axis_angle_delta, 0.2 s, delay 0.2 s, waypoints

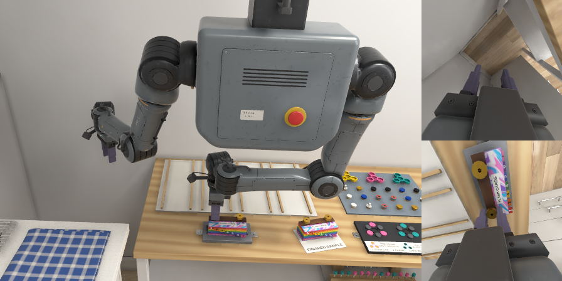R 153 90 839, 0 0 -100, -100 6 0, 23. L 466 526 851, 0 0 -100, -80 -60 0, 47. Base. Camera -809 143 1692, 86 -2 -51, 0 -100 5

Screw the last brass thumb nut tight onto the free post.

right position: -0.1 -0.1 -0.2; rotation: -0.07 0.02 -1.00 0.4; gripper: 3.4
left position: 0.0 0.0 0.0
base: 0.0 0.0 0.0
